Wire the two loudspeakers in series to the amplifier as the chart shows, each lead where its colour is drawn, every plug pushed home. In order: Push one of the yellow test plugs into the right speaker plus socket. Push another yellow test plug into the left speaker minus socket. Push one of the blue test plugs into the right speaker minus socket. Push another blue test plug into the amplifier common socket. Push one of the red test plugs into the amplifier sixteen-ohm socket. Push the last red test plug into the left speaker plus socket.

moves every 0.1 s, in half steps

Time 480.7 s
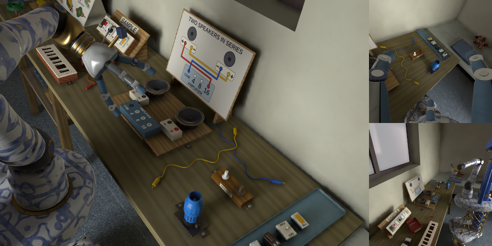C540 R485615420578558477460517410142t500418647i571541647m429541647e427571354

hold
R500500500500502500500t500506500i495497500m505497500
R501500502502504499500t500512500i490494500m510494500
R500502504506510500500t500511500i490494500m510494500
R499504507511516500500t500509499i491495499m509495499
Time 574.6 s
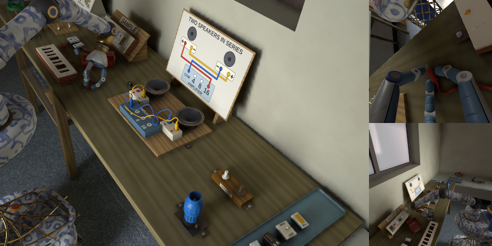C540 R420700545475568431524573564022t500480646i517508646m483508646e393616532

Ri501503501
Rm500504501
hold
Rt500508500i493497500m507497500
Ri488495495m512495495
Ri490495496
Ri493498497m508499497
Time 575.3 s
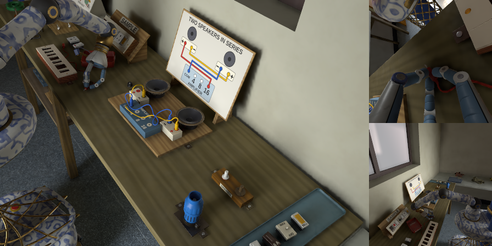C540 R419701544475568431523573564009t500488647i513505645m488505645e393616532

Ri493500498m506501498
hold
hold
hold
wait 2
Ri486494493m513494493
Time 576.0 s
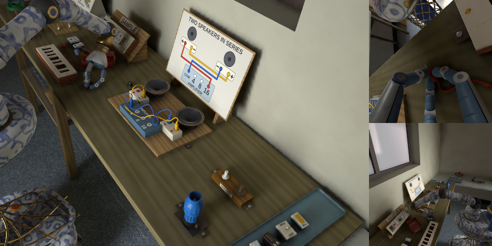C540 R419701544475568431523573564010t500488646i512505646m488506645e393616532

hold
Ri487496493
Rt500501500i488498494m513497494
Rt500502500m512498494
Rt500503499
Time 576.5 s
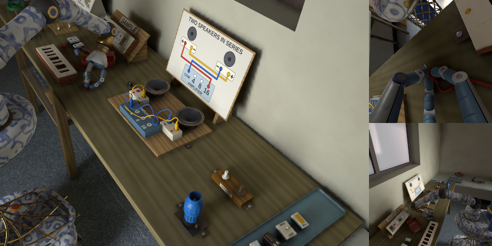C540 R419701544475568431523573564008t500488647i512503645m488503645e393616532

hold
hold
hold
R500490500501500497500
R499478498
R500460494505500491500
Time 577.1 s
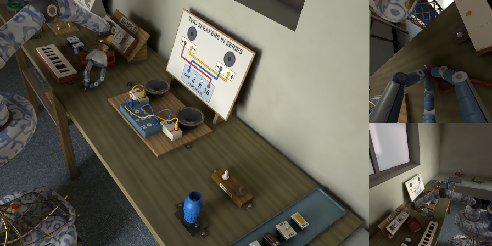C540 R419699544475569432524573564008t500488647i512503645m488503645e392614532

R503446486509500485500
R506434474514500477500
R510430461518500471500
R513436447519502468500
R518444432521502468500
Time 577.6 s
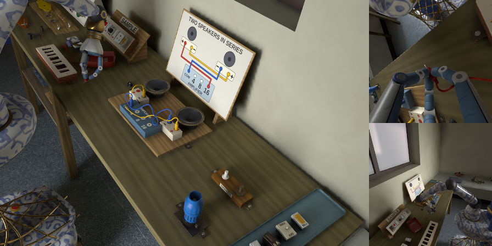C540 R422684536491581442539556573008t500488647i512503645m489503645e383590520

R520454423521502468500
R522462417521504468500
R523470413524504469500
R525476408525504470500
R525482403523504471500
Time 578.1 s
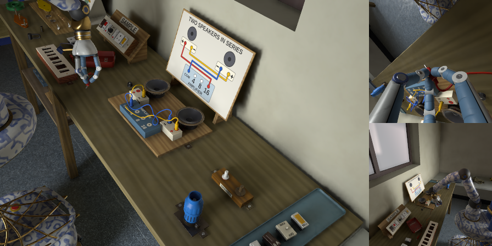C540 R428675515514591461553526581008t500488647i512503645m489503645e371569496

R528486400525506470500
R530490399525506472500
R531494396526506474500
R535496395528506473500
R539494395529506475500
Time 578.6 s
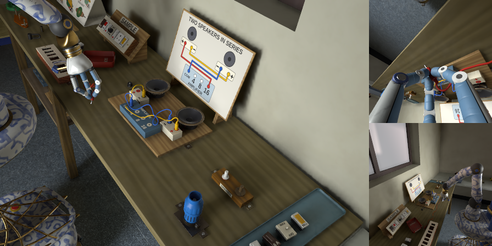C540 R437673489536592482560492580008t500488647i512503645m489503645e362561470

R546494397528508478500
R549494404527508480500
R541494436518504486500
R531494464510502492500
R523496482507502495500
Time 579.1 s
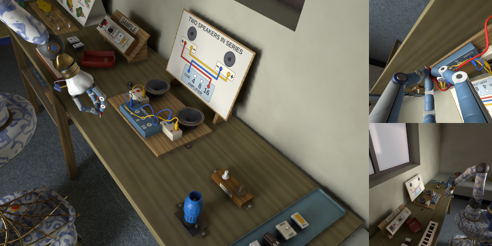C540 R447672470548588499560468573008t500488647i512503645m489503645e359561460

R521498483505502496500
R520498481505502496500
R521498483505502496500
R521494483507502495500e511500500
R521492483507502495500e508502488
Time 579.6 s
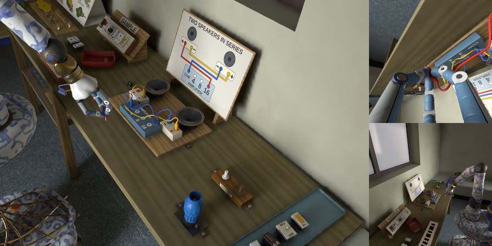C540 R452671465551586503560462570008t500488647i512503645m489503645e361561461

R522494485507502495500e513502479
R537496489508504494500e525506462
R551494498513504495500e538510450
R558494500515504494500e540514449
R565494510519504492500e548518452
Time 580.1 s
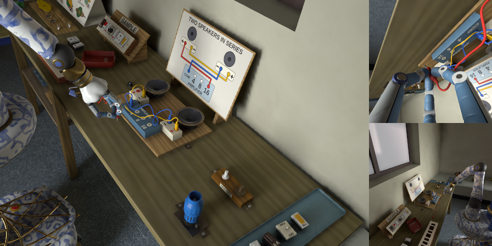C540 R463670464555583510560452564008t500488647i512503645m489504645e369563450

R579494530525504492500e562524455
R589502543527506493500e576532458
R591520547527506493500
R578536542526506494500
R553550530520504496500
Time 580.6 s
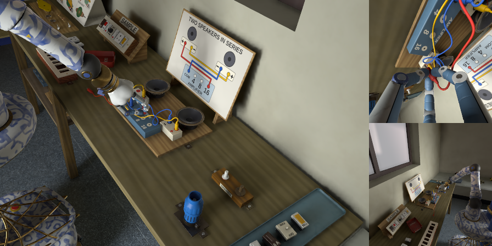C540 R485673474560576526560437549008t500488647i512503645m489504645e388572440

R527550517512502497500
R509538507
R503520501504500498500
R500508500
hold
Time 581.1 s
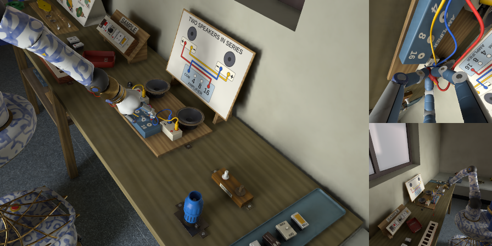C540 R488682476561574530560433544008t500488647i512503645m489503645e397578435

hold
hold
hold
R500498500
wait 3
R500500500501500502500
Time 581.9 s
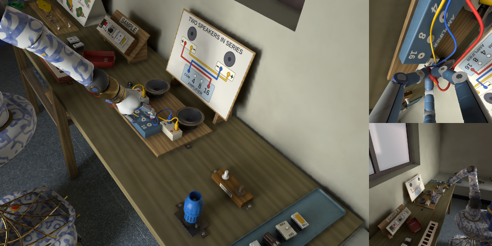C540 R488682476561574530560433544008t500488647i512503645m489503645e396578435

R499504503
R497506503502500504500
R497506503500500504500
R497506503500500504500
R497508503502500504500
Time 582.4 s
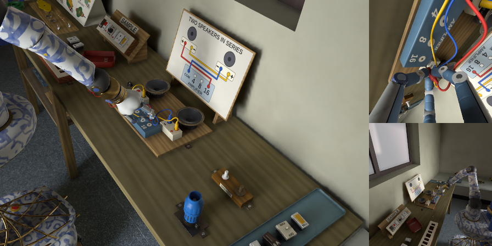C540 R488683477558576530562435544008t500488647i512503645m489503645e397579436

R497508503502500506500
R497506503
R497508503502500504500
R497510503
R500510500
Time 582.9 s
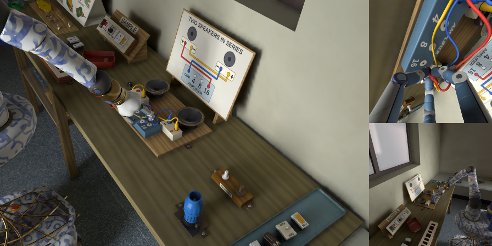C540 R487686478556577531564436543008t500488647i512503645m489503645e399580435

R500508500
R500508500
R500508500
R500510500
R500510500498500501500
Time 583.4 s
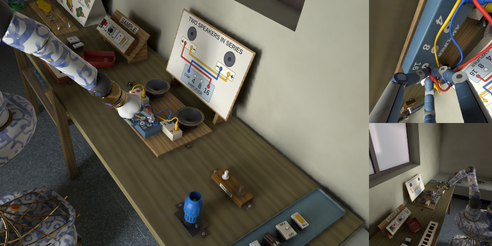C540 R487688478556577531564436543008t500489647i512504645m489504645e400581435

R500510500
R500510500499500503500
R500508500499500503500
hold
R500506500
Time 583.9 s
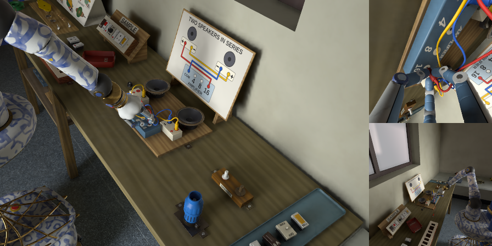C540 R487689478555578530565437544007t500489646i512504645m489504645e401581436

hold
hold
hold
R500502500t500499500i493498497m507498497
R500498500499500503500t500499500i499500500m501500500
R502496504494500511500i501500500m499500500
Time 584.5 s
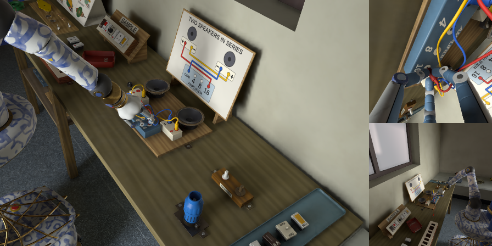C540 R487689477555578530565438544009t500489646i512505646m488505645e401581436

R505492507489500522500t500499500i501501500m499501500
R506486508487500527500t500498500i501501500m499501500e508492540
R506484504484500528500t500497500i502502500m498502500e512500525
R506486500482500529500t500492500i505504500m495505500e518508518
R506488504482500529500i505505500m495505500e527516517
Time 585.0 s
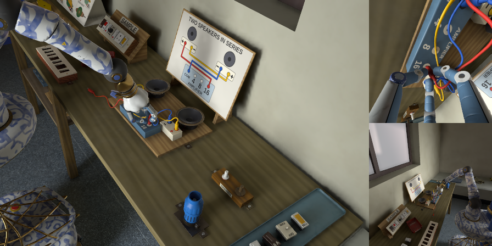C540 R487686478535591520576460550017t500484646i515507646m485507645e404580445

R505488507484500528500i504504501m497503501e529520512
R506488504486502525500i501502501m500501501e529522508
Ri500501501e519516503
R500498500498500505500
Rm500501500
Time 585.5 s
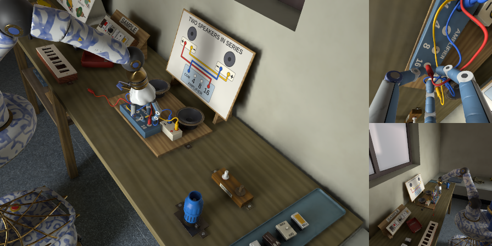C540 R488685479519598511582478553025t500480646i518510647m482510646e409584446

hold
hold
hold
Rt500502500i497499500m502499500
R501502502t500504500i496498500m504498500
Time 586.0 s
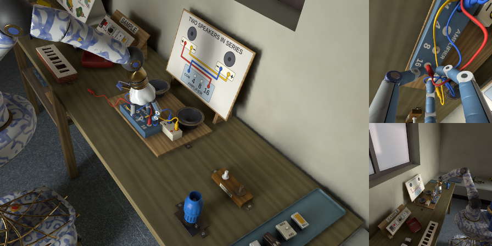C540 R488685479519598511582478553024t500480646i518510647m482510646e409584446

R503502503t500504500i495498500e507506495
Rt500504500i495497500m504498500e506506493
Rt500504500i495497500m504498500
Rt500504500i495497499m504497500
Rt500504500i495497499m504497500
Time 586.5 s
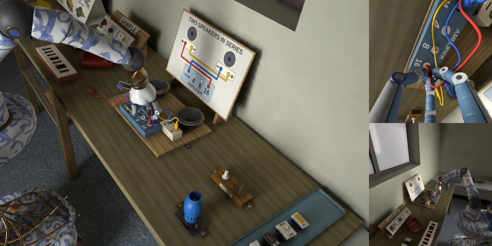C540 R488685479519598511582478553010t500487646i511506647m488507647e410585445

Rt500504500i495498500m504497500
Rt500499500i496498500m499500500
Rt500501500i499500500m502499499
R499502498t500510495i489494492m513492492e501504491
R499506498t500519490i479488484m524486484e504508488
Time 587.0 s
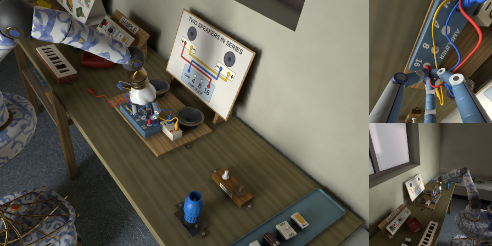C540 R488685479519598511582478553006t500488647i507504647m489507647e410585445

R499508498e504508488
R500512500t500519489i478487483m525485482e506510489
R502516499t500519488i476486481m526484480e506510489
R502518499t500515491i481489486m522487485e509512490
R503518501t500511494i482491488m520488487e509512490
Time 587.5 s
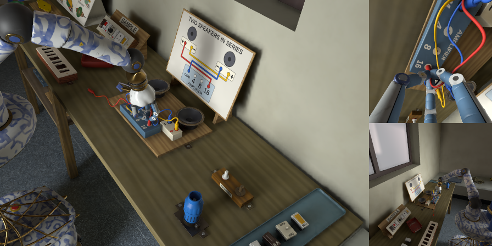C540 R488686479519598511582478553000t500494644i506503645m491506646e411587442

R502520499t500512493i481490486m521487485e509514490
R504524498i480489486m522487484e511516489
R504528498t500513493i479488485m523486484e511516491
R504532498t500514492i478488484m524485482e513518490
R504536500i478487483e515520489
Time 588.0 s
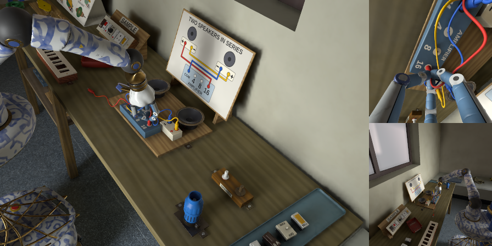C540 R488686479520597511582477553000t500494643i506504645m491507646e411588439

R504502500t500515491i477487482m525484480e501500502
Ri476486481m526483479
R504504500t500517490i475486480m527483479
Rt500518489i474486479m528483478
Rt500518488i473485478m529483476
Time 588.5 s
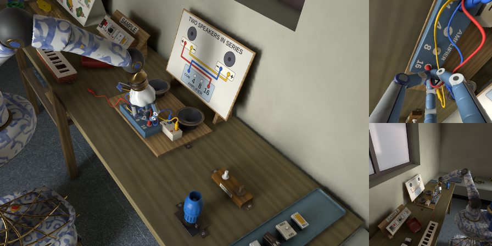C540 R488686479519598511582478553000t500494644i506503645m491506647e411588439

hold
R500500500500500500500
hold
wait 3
Rt500513491i479489483m523486482
Rt500500498i494498494m508494493
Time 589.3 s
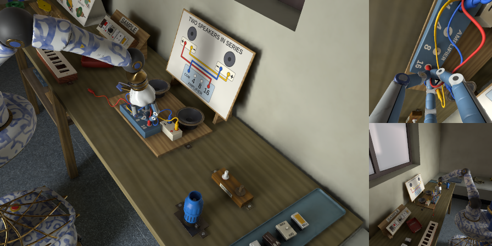C540 R488686479519598511582478553000t500494644i506502645m491506647e411588439

Rt500489502i508506500m495502499
Rt500486503i511508502m492505500
Rt500486504i512509503m491505501
Rt500494501i510507502m494503501
Rt500499500m498501500
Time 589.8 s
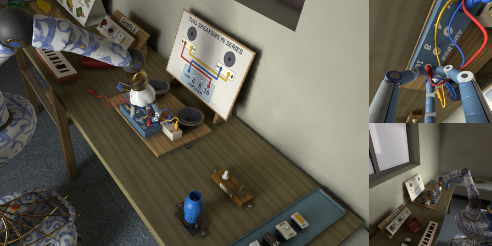C540 R488686479519598511582478553027t500479647i519511647m482510647e411588439

Rt500502500i504503501
Ri502502501
Ri500501501
R502494499i499500500
R502486499i498499500e497500493
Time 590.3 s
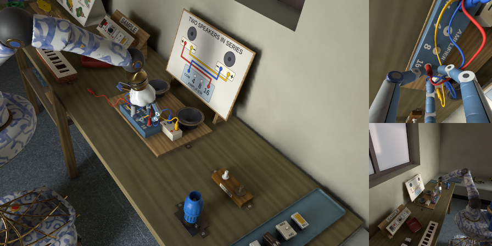C540 R488685478519598511582478553026t500480647i521513647m482510646e411588439

R499468503i498498500e490496487
R493446505i498498500e481486491
R483426511504494498500i498499499
R469412519507488497500i498499499
R449416529512482497500
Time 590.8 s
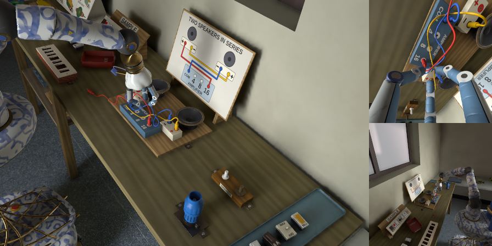C540 R483668482520597515579475556024t500480647i518510647m482510646e404583436

R434428540516476498500
R421448550518474501500
R412466555517474504500
R409486559516474507500
R408498559515472509500e475496482
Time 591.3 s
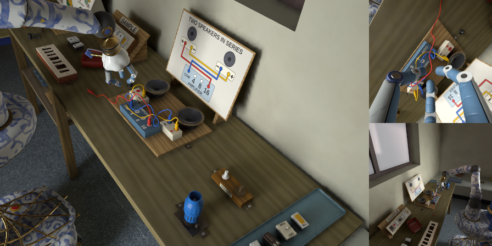C540 R462658496513594533565467568024t500480647i517510647m482510646e390576431

R409510559514472514500e491504482
R408518561513472516500
R413526562515472520500
R416536565515470522500
R428546562514470524500
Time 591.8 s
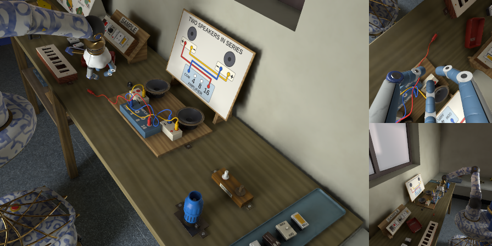C540 R439664512490589544551467579024t500480647i517510647m482510646e393579428

R435554559513472527500
R447564554513472527500
R461568548513474527500
R474570543511476528500
R484570539511478528500e582592527
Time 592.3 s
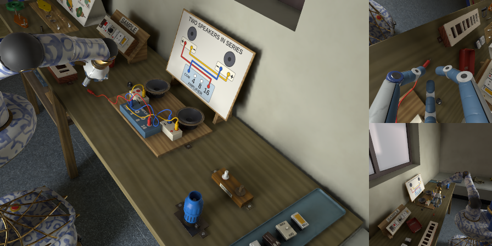C540 R427681525457577547539469587024t500480647i517510647m482510646e415599429

R489568532510482524500e567582531
R495560526508486519500
R498544516505492511500
R500530511
R500516504
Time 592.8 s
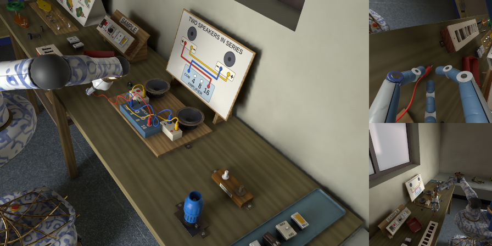C540 R425693531444569546535469588024t500480647i517510647m482510646e427615435

R501504502500500500500
hold
hold
R498500501502500499500
R497502503
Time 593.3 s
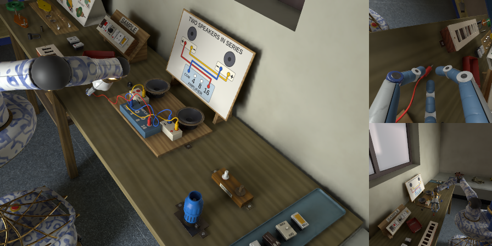C540 R425694531444568547535469588024t500480647i517510647m482510646e428616436

R496504506503500497500
R493508509
R493512509503500497500
R493518509
R494522507500498500500
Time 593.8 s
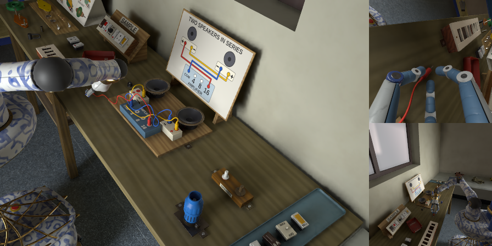C540 R423697533445569548534466588024t500480647i517510647m482510646e428617436

R496522506499496503500
R499520503497496503500
R499516503
R498510501
R500506500
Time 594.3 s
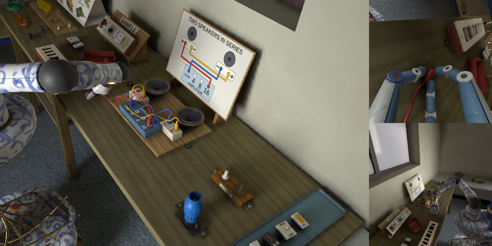C540 R423701534443568546533468589023t500481647i517510647m483511646e430621439

Rt500499500m500499501
hold
R502504499t500498500
hold
Rm498499501
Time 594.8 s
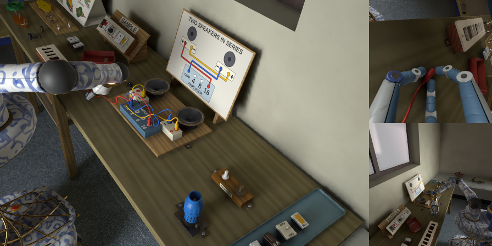C540 R423701534443568546533468589022t500482646i517510647m485511646e430621439

Rt500507501i493496500m506495501
Rt500511499m511492495
Rt500509499
Rt500504500m505494496
Rm502493497
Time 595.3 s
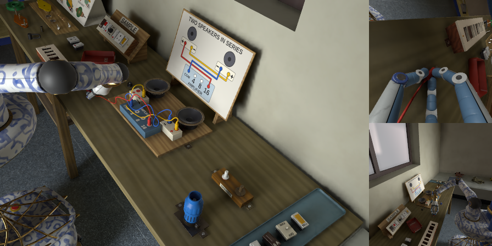C540 R423701533443568545533468589009t500487647i511506647m491509645e430621438

Rm501493498
Rt500502499
Rm502494498
Rt500502500
Rt500501500m503495498
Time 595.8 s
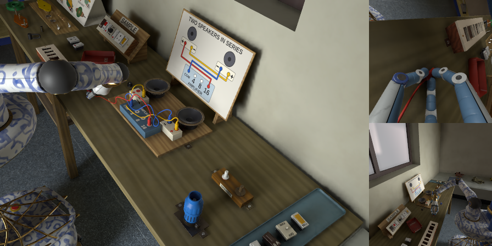C540 R423701533443568545533468589010t500487648i510506646m489509646e430621439

hold
hold
Rt500518491m512490492
Rt500519490
Rt500517491
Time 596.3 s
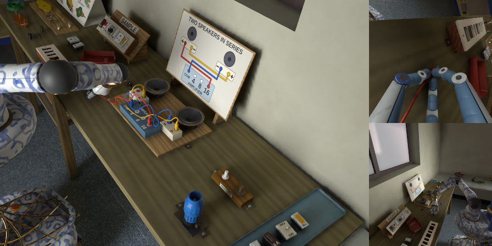C540 R423702534443568545533468589007t500492646i510506647m491512646e430621439

Rt500513493m509486492
Rt500511494m508484493
Ri499499500
hold
hold
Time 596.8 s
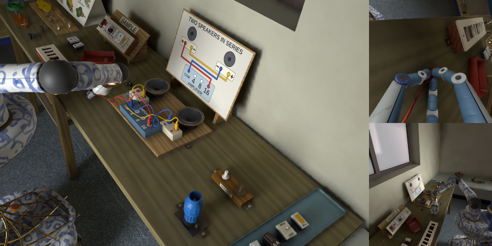C540 R423702534443568546533468589007t500492646i510506647m491512646e430621439

hold
R500490500
R500480500499498498500
R500466500500498489500
R500456500501500480500
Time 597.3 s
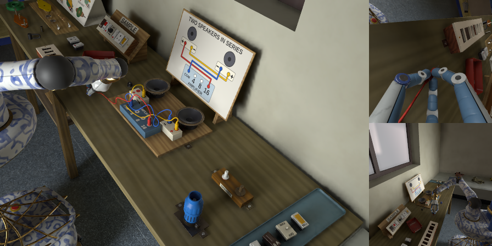C540 R423697534446571545531467589007t500492646i510506647m491512646e429617438

R500450500501500471500
R502448499501498465500
R503448501500496463500
R506446500499496461500
R509446501499496461500
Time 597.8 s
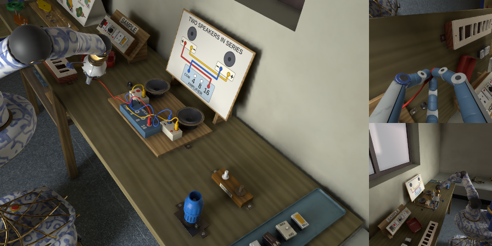C540 R425683533471585544516459590007t500492646i510506647m491512646e418597437

R513446499497496462500
R519446499496494463500
R523448499493494462500
R530452500493494462500
R534456499491494463500
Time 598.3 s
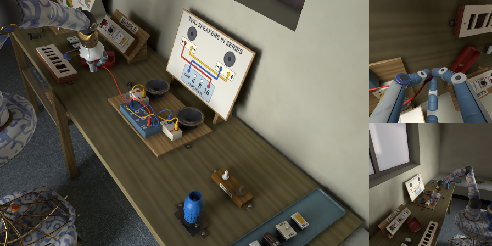C540 R432670533499592539498461592007t500492646i510506647m491512646e402580441

R540462499489494463500
R547466498487492464500
R551474498486492465500
R558480498483494464500
R558488500481494465500
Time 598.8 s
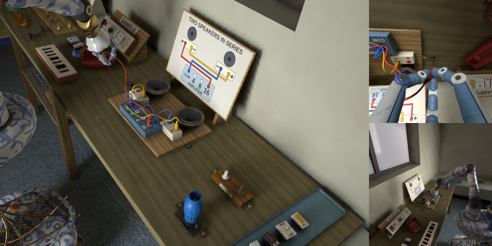C540 R446663532527592528481477595007t500492646i510506647m491512646e392571450

R560494499480492467500
R563500496478492468500
R563508496476492469500
R558520500474494469500
R553536498473494470500
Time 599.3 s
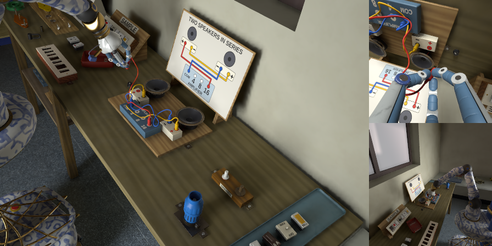C540 R463666531550586512471504596007t500492646i510506647m491512646e393571462

R542548498472494473500e542526545
R530556499473496476500e557540535
R520560501476498479500e563546528
R512556502481498484500e559546523
R503544501487498490500e545538514
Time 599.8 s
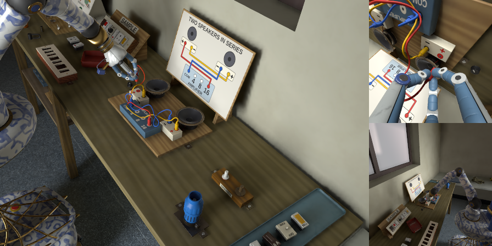C540 R470678531564577498470528591007t500492646i510506647m491512646e407580471

R500530500e530528505
R499516498
hold
hold
R498500501
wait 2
